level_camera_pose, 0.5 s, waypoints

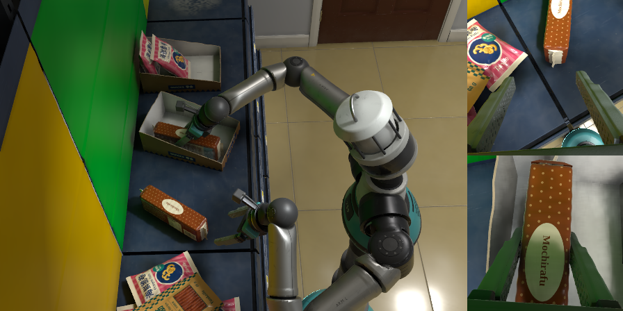R -207 1398 1068, -55 82 19, 33 0 94, 49. L -58 1290 695, -59 77 26, 41 0 91, 75. Camera 2643, -2 81 58, 100 3 0
R448849517445582519533500594049 L485823424441577526541500591075

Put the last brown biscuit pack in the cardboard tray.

R450842516445582518532500595064 L486823418
